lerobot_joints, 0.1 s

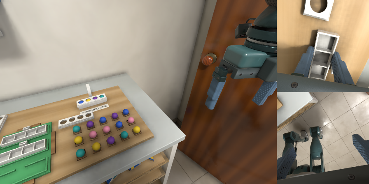R joints 129 65 -96 122 -60 106 -119, 323 -258 255, 0 0 -100, 0 -100 0, 110. L joints 121 111 -116 97 -101 94 95, 261 610 35, 0 1 -100, -95 -30 -1, 35. Torso joints 355. Base. Camera 116 -11 449, 81 -10 -58, -12 -99 0
{"right_j1.pos": 128.7, "right_j2.pos": 64.5, "right_j3.pos": -95.5, "right_j4.pos": 122.1, "right_j5.pos": -59.7, "right_j6.pos": 105.6, "right_j7.pos": -119.0, "right_grip.pos": 100, "left_j1.pos": 121.3, "left_j2.pos": 111.4, "left_j3.pos": -116.0, "left_j4.pos": 96.8, "left_j5.pos": -100.9, "left_j6.pos": 94.4, "left_j7.pos": 95.2, "left_grip.pos": 32, "t1.pos": 354.8, "forward.pos": 0.0, "left.pos": 0.0, "turn_left.pos": 0.0}

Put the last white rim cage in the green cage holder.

{"right_j1.pos": 128.7, "right_j2.pos": 64.5, "right_j3.pos": -95.5, "right_j4.pos": 122.1, "right_j5.pos": -59.7, "right_j6.pos": 105.6, "right_j7.pos": -119.0, "right_grip.pos": 100, "left_j1.pos": 121.2, "left_j2.pos": 111.4, "left_j3.pos": -115.3, "left_j4.pos": 97.0, "left_j5.pos": -100.8, "left_j6.pos": 95.0, "left_j7.pos": 95.0, "left_grip.pos": 30, "t1.pos": 354.8, "forward.pos": 0.0, "left.pos": 0.0, "turn_left.pos": 0.0}
